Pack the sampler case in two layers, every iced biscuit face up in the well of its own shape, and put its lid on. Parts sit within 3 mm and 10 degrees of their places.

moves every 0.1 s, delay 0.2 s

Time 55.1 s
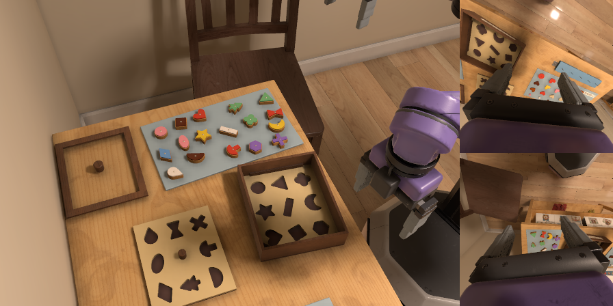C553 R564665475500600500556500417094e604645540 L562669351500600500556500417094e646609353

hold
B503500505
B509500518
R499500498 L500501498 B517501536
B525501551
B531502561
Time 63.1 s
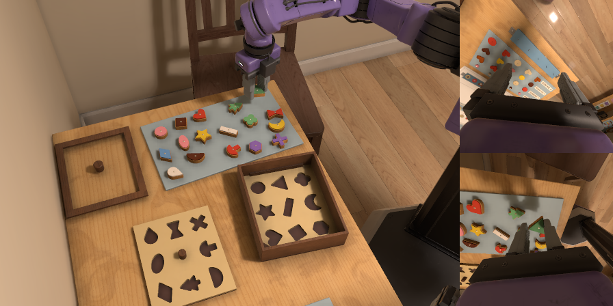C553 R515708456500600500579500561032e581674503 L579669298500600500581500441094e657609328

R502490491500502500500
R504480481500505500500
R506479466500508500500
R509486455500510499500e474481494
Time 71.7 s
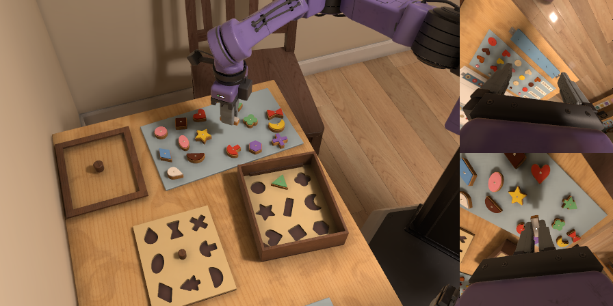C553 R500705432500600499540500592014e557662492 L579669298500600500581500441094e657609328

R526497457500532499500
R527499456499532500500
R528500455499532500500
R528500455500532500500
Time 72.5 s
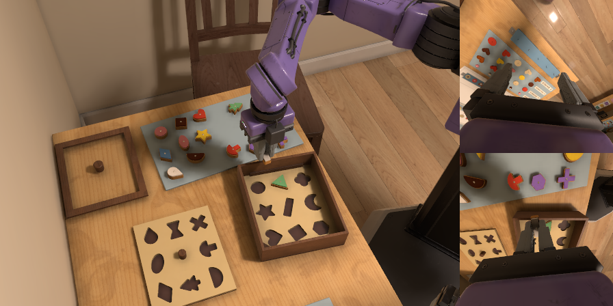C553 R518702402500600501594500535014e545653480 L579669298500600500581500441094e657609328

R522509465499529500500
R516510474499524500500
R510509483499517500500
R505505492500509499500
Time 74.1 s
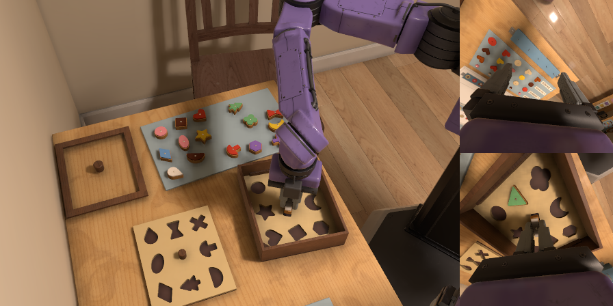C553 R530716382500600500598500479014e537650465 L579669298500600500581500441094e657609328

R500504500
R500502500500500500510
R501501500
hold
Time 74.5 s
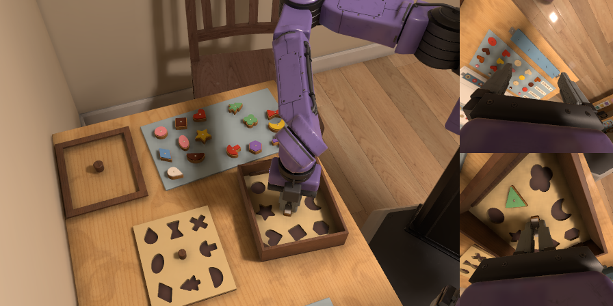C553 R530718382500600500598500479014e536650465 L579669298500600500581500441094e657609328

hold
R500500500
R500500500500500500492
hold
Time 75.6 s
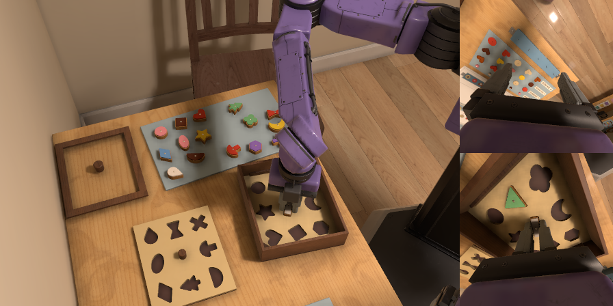C553 R531718382500600500598500479016e536650465 L579669298500600500581500441094e657609328

R494470506500503500500
R488477513500506500530
R478485523500509500500
R470491531500511500500
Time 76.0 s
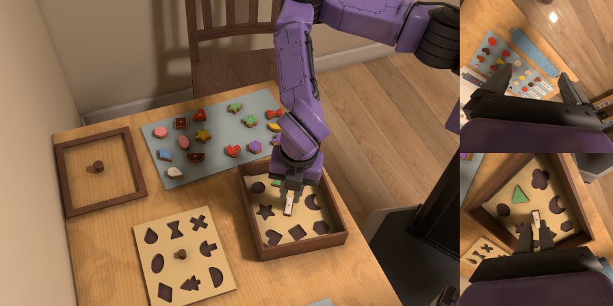C553 R530708383500600500598500479016e537649466 L579669298500600500581500441094e657609328

R464496537500512500500
R462499540500512500500
R460500542501511500500
R460500542501511500500
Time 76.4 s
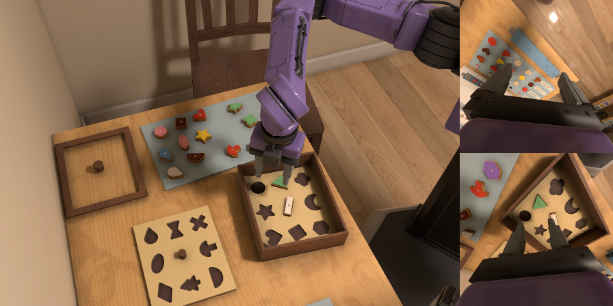C553 R520704393500600499594500466046e541651474 L579669298500600500581500441094e657609328

R460500542501512500500
R460501542500512500500
R460505542500512501500
R460510542500512501500
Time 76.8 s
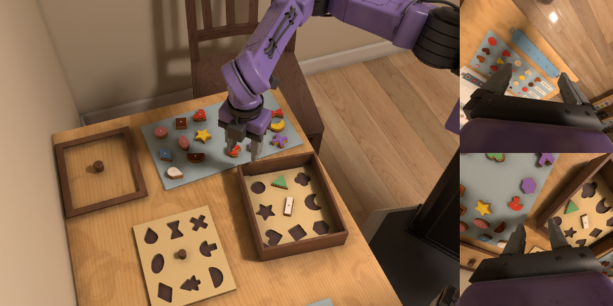C553 R505704409501600500588499452046e546654481 L579669298500600500581500441094e657609328

R463517538501511501500
R468521533501510501500
R476522524501508501500
R484519516500506501500
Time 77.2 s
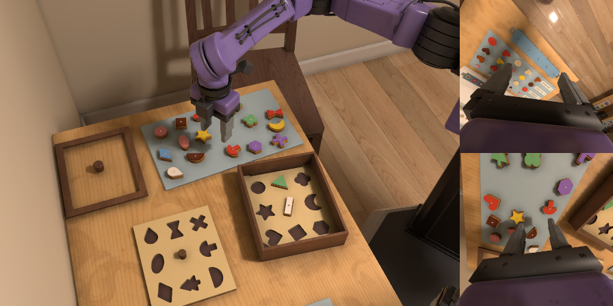C553 R490707424501600499579499439046e548656484 L579669298500600500581500441094e657609328

R493512508
hold
R500501500
hold
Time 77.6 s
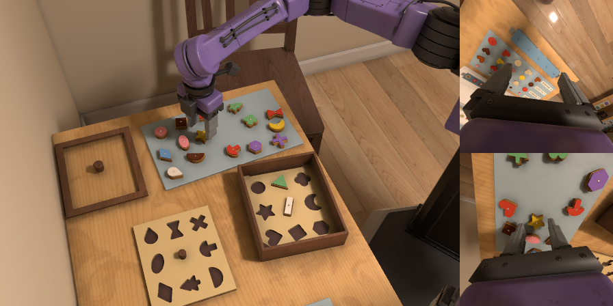C553 R483714431500600500574500433046e548656484 L579669298500600500581500441094e657609328

hold
R500507500500501500500
R501513500
R501514500
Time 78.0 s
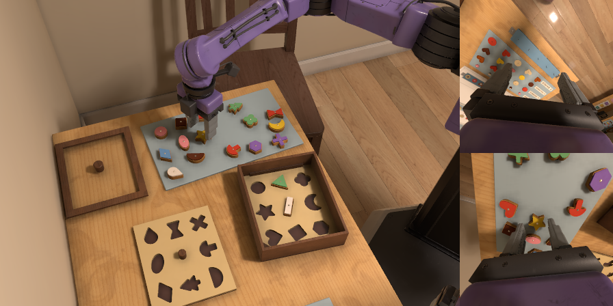C553 R483714431500600500574500433046e548656484 L579669298500600500581500441094e657609328

R500510500
R500505500
hold
hold
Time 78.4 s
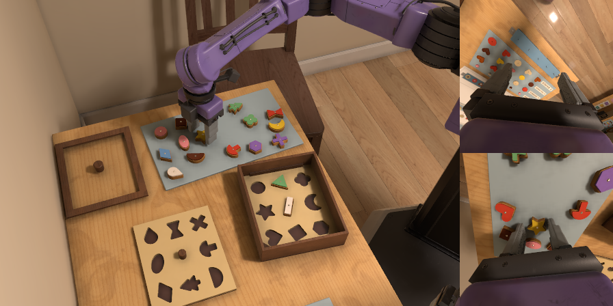C553 R483719431500600500574500432046e548656484 L579669298500600500581500441094e657609328

R500500500500500500486
hold
hold
hold
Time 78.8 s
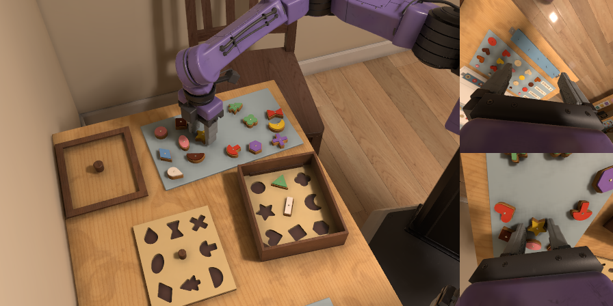C553 R483719431500600500574500432037e548656484 L579669298500600500581500441094e657609328

R500499500
R500493500
R500484500
R501474499
R501470500
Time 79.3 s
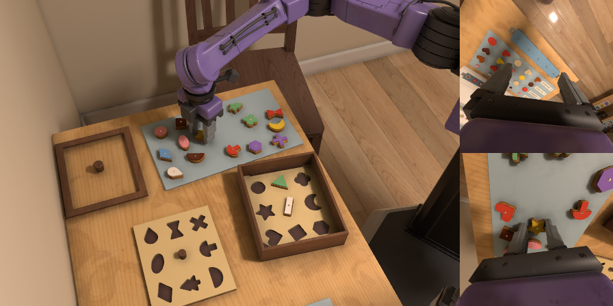C553 R483718431500600500574500432037e548656484 L579669298500600500581500441094e657609328

R501477500
R500489500
hold
hold
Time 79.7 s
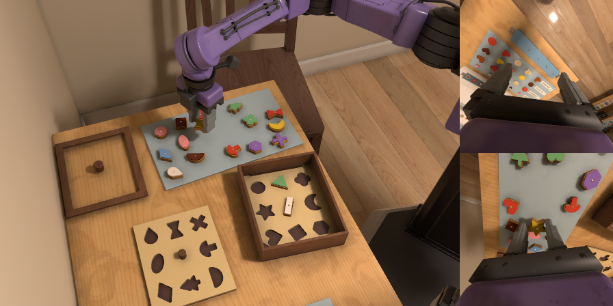C553 R483709431500600500574500432037e548656484 L579669298500600500581500441094e657609328

hold
R505489492500502500500
R511480483500504500500
R520479471500505500500
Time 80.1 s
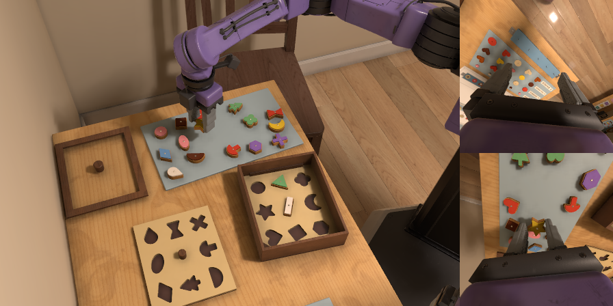C553 R483709431500600500574500432037e548656484 L579669298500600500581500441094e657609328

R527486462501506500500
R532493454501507499500
R534497449500508499500
R535499448499508499500
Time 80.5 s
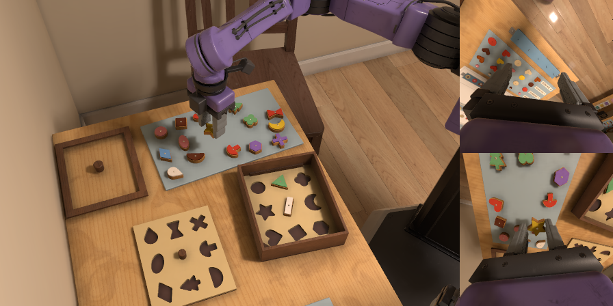C553 R491702420499600500569501427037e547655483 L579669298500600500581500441094e657609328

R536500447499507500500
R536502448499507500500
R535504448500507500500
R532507452500507499500
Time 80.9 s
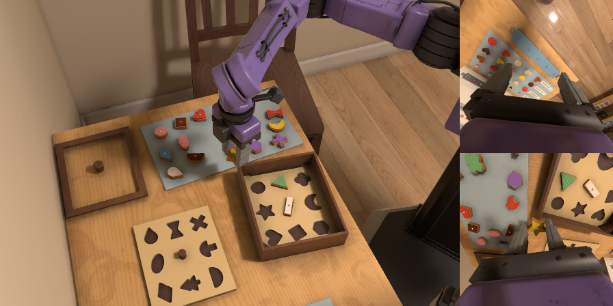C553 R504702400500600500561501421037e542652476 L579669298500600500581500441094e657609328

R528510458499507499500e486496471
R521510469499506500500
R514509480499504500500
R507505490
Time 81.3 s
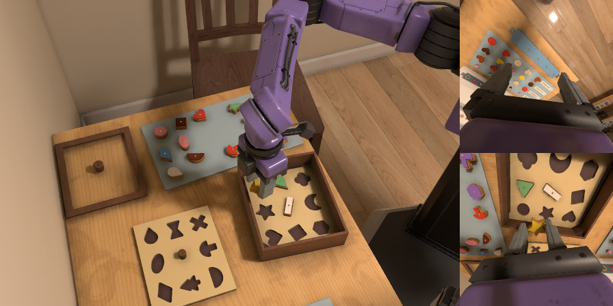C553 R515704383500600501553501415037e537648465 L579669297500600500581500441094e657609328

hold
hold
hold
R500509500
R500519500
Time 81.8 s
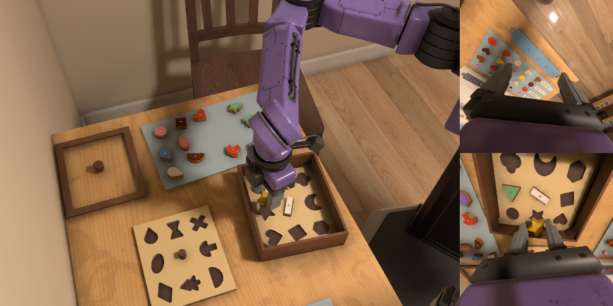C553 R518706380500600500551500414037e535648462 L579669298500600500581500441094e657609328

R500525501
R499524500
R500519500
R500513500
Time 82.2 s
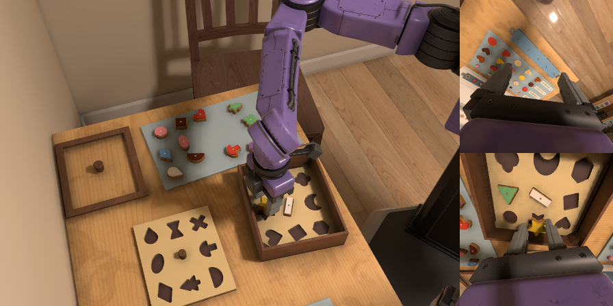C553 R518713380500600500551500414037e535649461 L579669298500600500581500441094e657609328

R500508500
R500505500
R500503500
R500502500500500500510
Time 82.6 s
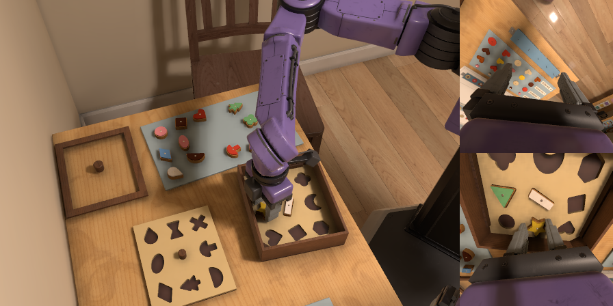C553 R518718380500600500551500414037e535650461 L579669298500600500581500441094e657609328

hold
hold
hold
hold
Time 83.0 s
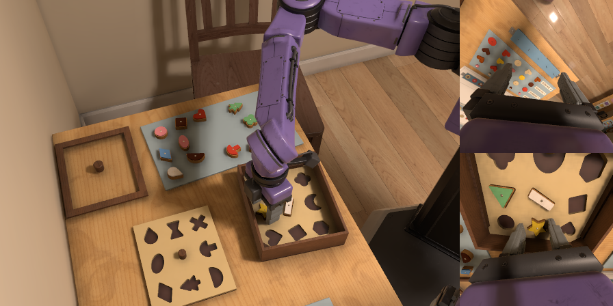C553 R518719380500600500551500414047e535650461 L579669298500600500581500441094e657609328

R501500500500500500492
hold
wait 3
R500493500
R500485500
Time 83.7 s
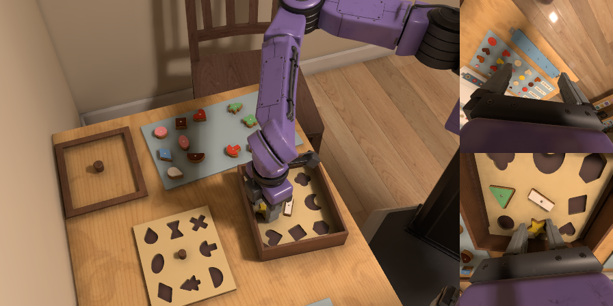C553 R518719380500600500551500414039e535650461 L579669298500600500581500441094e657609328

R500474500
R499468501
R494470506
R487477512
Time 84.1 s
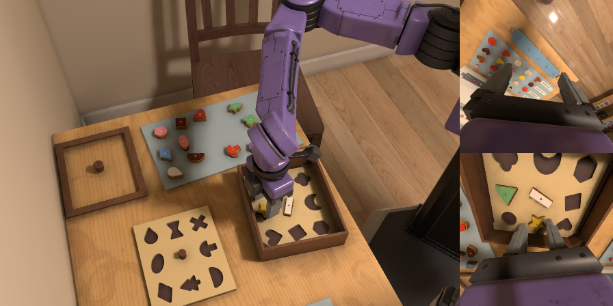C553 R518712380500600500551500414039e535649461 L579669298500600500581500441094e657609328

R476485521
R468491529500499500500
R461496536
R458499538500499500500
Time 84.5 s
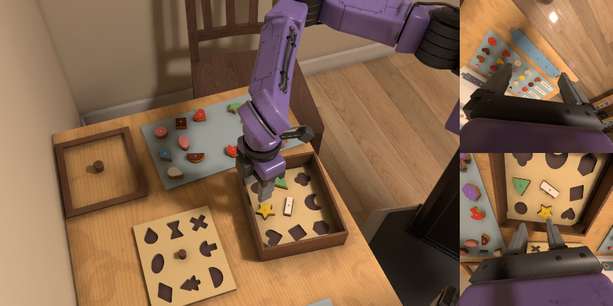C553 R512704385500600500551500414039e536648464 L579669297500600500581500441094e657609328

R456500539500499500500
R456500539
R456500540501499501500
R456500540501499501500
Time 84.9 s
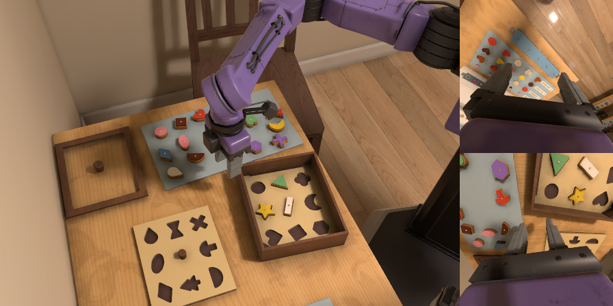C553 R496704399501600499553499415039e539650471 L579669298500600500581500441094e657609328

R456500540
R456500539500499501500
R456505539
R457510539500498501500
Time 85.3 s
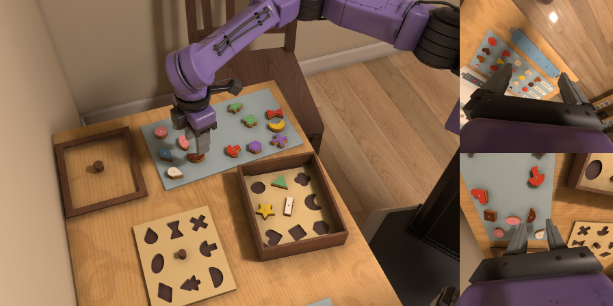C553 R480704414501600500554499416039e540651472 L579669298500600500581500441094e657609328

R460517536
R465520531501499501500
R474522523
R483519515
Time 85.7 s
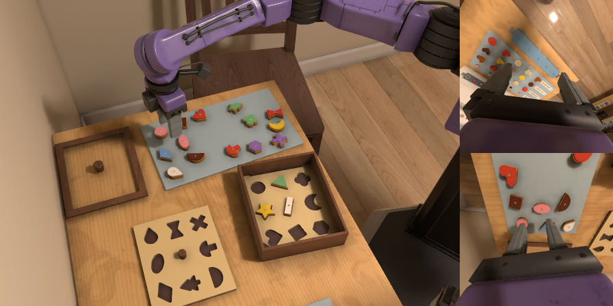C553 R464708428501600499555499417039e538650469 L579669298500600500581500441094e657609328

R491512507e497506494 Le501500500
R497505502500499501500
hold
hold
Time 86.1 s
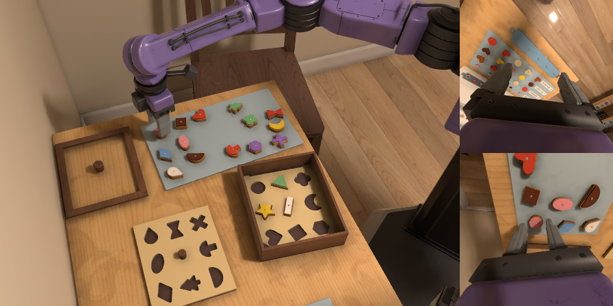C553 R458714433500600500556500417039e536650463 L579669298500600500581500441094e657609328

hold
hold
R500507500
R500513500
R500514500
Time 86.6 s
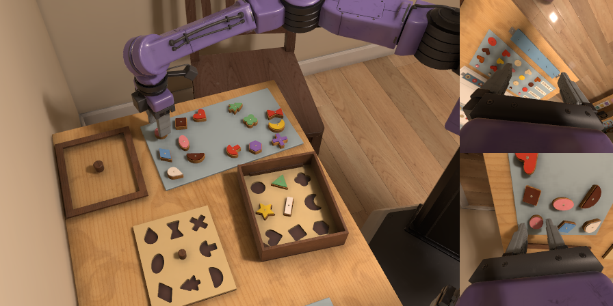C553 R458714433500600500556500417039e536651463 L579669298500600500581500441094e657609328

R500510499
hold
hold
R500500500
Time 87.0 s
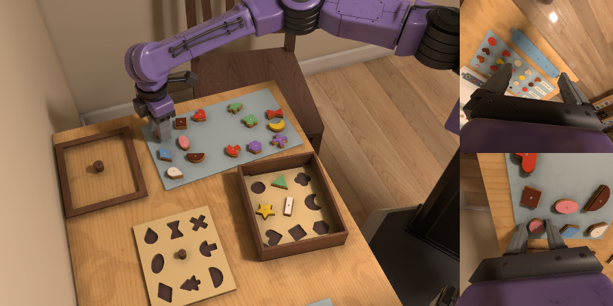C553 R458719433500600500556500417039e536652463 L579669298500600500581500441094e657609328

R500500500500500500486
hold
hold
hold
R500498500
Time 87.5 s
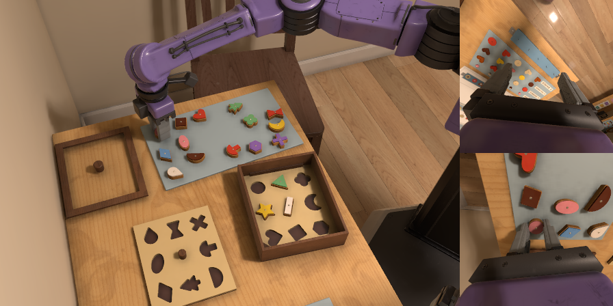C553 R458719433500600500556500417030e536652462 L579669298500600500581500441094e657609328

R500492500
R500484500
R500475500
R501470500
R501477500
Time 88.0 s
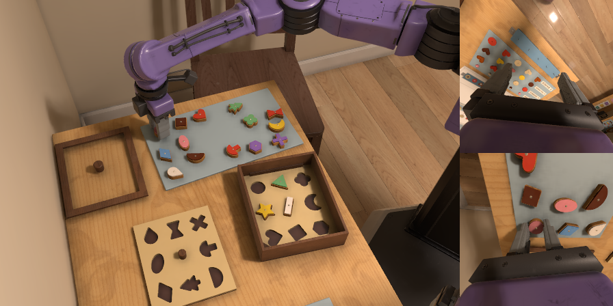C553 R458717433500600500556500417030e536652463 L579669298500600500581500441094e657609328

hold
hold
hold
hold
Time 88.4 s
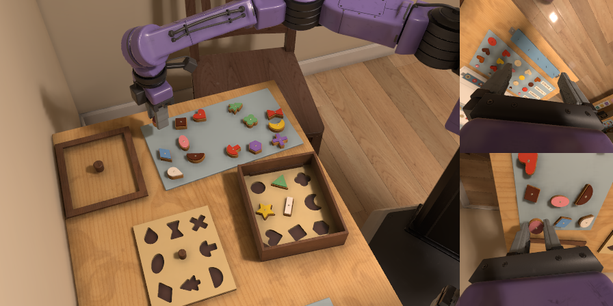C553 R458708433500600500556500417030e536650464 L579669298500600500581500441094e657609328

R507489495500501500500
R516480490500502500500
R527479481500502500500
R536485476500502500500
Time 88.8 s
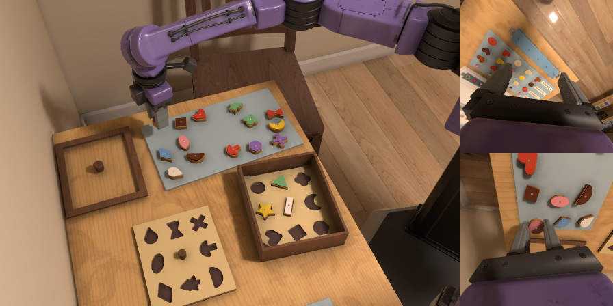C553 R458708433500600500556500417030e536650464 L579669298500600500581500441094e657609328

R543493471500502499500
R547497468500502499500
R549500466500502499500
R549500466500503499500
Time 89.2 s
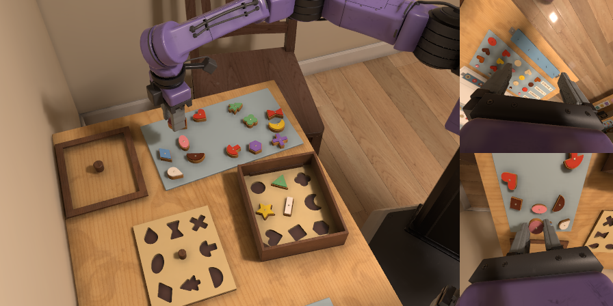C553 R470701425499600500554501416030e540650472 L579669298500600500581500441094e657609328

R550500466
R550500466500503499500
R549502466
R548504466500502499500
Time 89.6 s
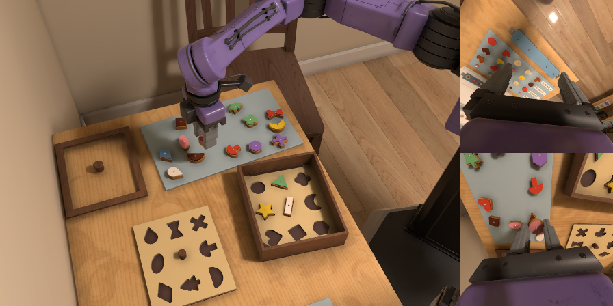C553 R488701412499600500551501414030e542652476 L579669298500600500581500441094e657609328

R545508469499502499500
R540510473499502499500
R530511480500502499500
R519509487
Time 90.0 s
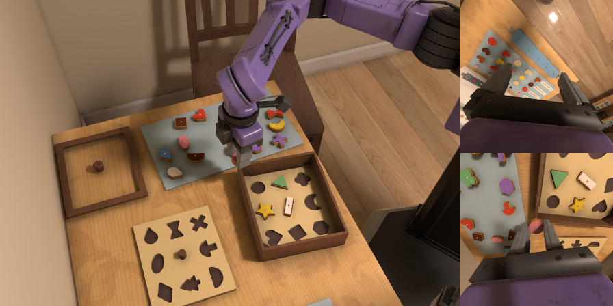C553 R506703400499600500548501412030e542652476 L579669298500600500581500441094e657609328

R510506493
hold
hold
hold
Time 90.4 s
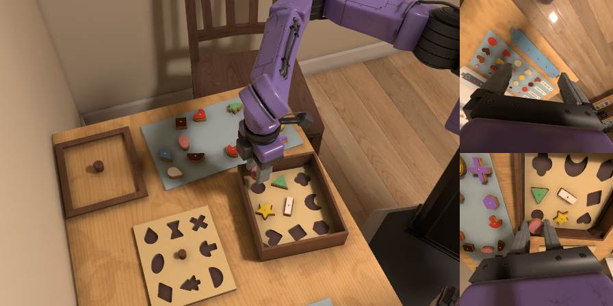C553 R514706394500600501547501412030e541651474 L579669298500600500581500441094e657609328

R500509500
R500519500
R500525501
R500524500499500500500
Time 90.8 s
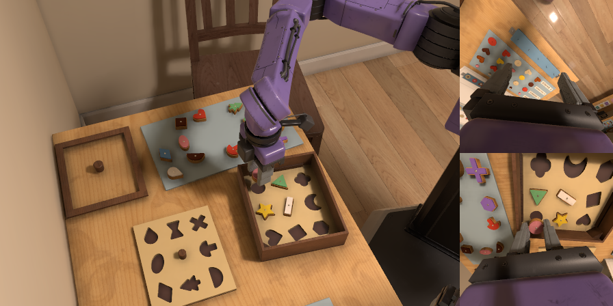C553 R515708394500600501547500412030e541651474 L579669298500600500581500441094e657609328

R500519500
R500513500
R500507500
R500505500
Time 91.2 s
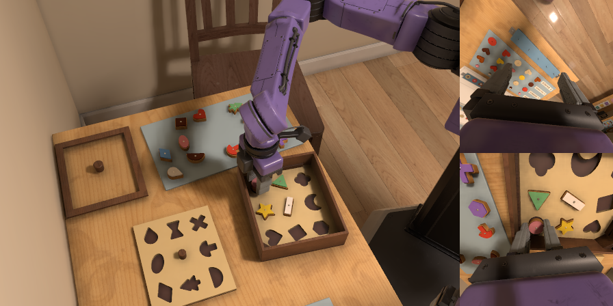C553 R514717394500600500547500412030e541652473 L579669298500600500581500441094e657609328

R500503500
R500502500500500500510
hold
hold
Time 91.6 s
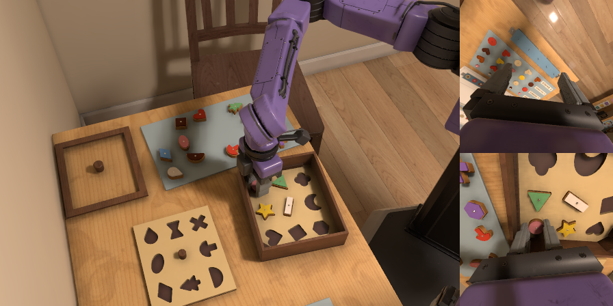C553 R514719394500600500547500412032e541652473 L579669298500600500581500441094e657609328

hold
hold
R500501501500500500493
hold
hold
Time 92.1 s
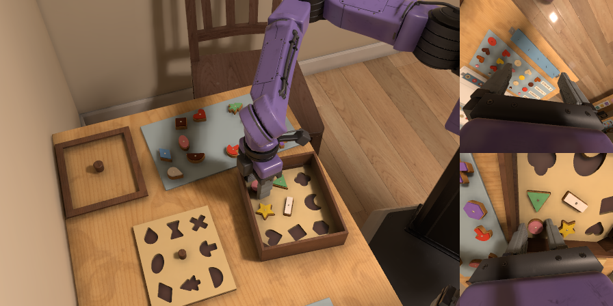C553 R514719394500600500547500412039e540652473 L579669297500600500581500441094e657609328

hold
hold
R501492500
R500484500
R500474500
